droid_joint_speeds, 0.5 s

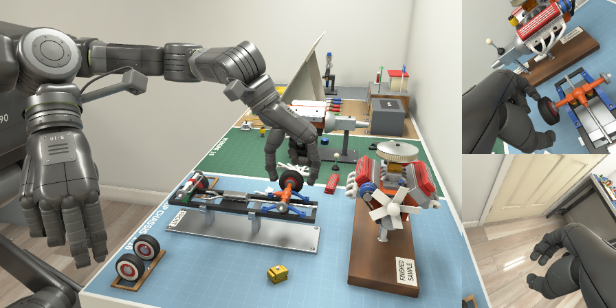R joints 138 52 -125 114 -107 89 -72, 513 -322 912, 0 0 -100, 62 -78 0, 19, tips 15 30 124, 24 64 125, 6 64 125, -10 40 66, -22 40 59. L joints 97 10 -79 61 55 -71 54, 701 14 868, 0 -6 -100, -100 0 0, 34, tips 15 -13 124, 15 -80 126, 6 -44 74, -10 -41 65, -22 -39 58. Torso joints 174. Base. Camera 790 -640 1181, -28 88 -38, 96 29 -2

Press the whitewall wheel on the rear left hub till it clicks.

[0.00, 0.01, 0.00, 0.00, 0.00, 0.00, -0.01, 0.80, 0.000, 0.000, 0.000, 0.000, 0.000, 0.000, 0.000, 0.000, 0.000, 0.000, 0.000, 0.000, 0.000, 0.000, 0.000, -0.35, 0.47, 0.34, 0.57, 0.17, 0.41, 0.25, 0.65, 0.000, 0.000, 0.000, 0.000, 0.000, 0.000, 0.000, 0.000, 0.000, 0.000, 0.002, 0.003, 0.002, 0.000, 0.003, 0.000, 0.000, 0.000, 0.000]
